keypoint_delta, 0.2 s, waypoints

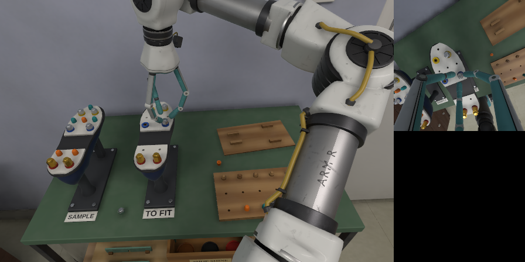R -112 394 504, -10 99 4, 57 9 -82, 24, tips 0 -18 200, 16 9 200, -16 9 199. Base. Camera 590, -4 67 74, 100 6 0

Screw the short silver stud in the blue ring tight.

R489507503520504487523498500t500501499i500500499m500500500 B500500500
